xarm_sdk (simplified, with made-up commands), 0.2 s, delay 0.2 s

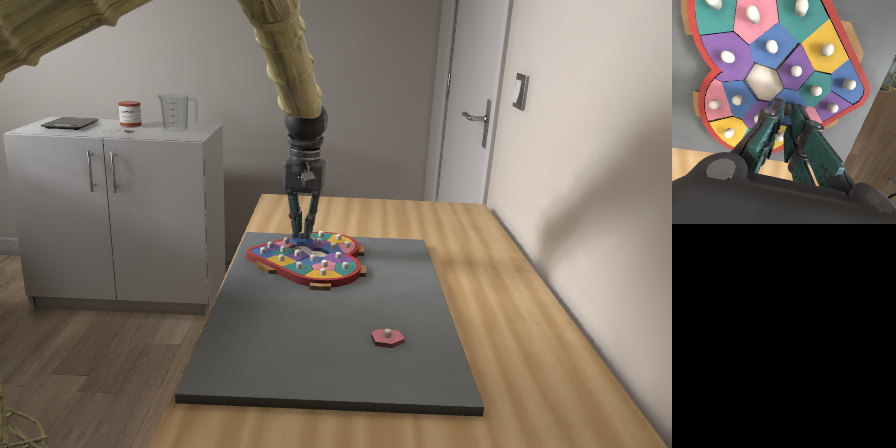R 774 -148 874, -1 0 -100, -76 65 0, 12. Base. Camera 164 -1203 1310, 52 79 -33, 84 -54 4
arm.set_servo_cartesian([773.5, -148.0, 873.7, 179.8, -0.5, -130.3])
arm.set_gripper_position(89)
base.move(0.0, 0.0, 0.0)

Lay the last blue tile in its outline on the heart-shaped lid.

arm.set_servo_cartesian([773.9, -142.4, 866.7, 179.8, 0.2, -129.8])
arm.set_gripper_position(0)
base.move(0.2, 0.1, 0.0)
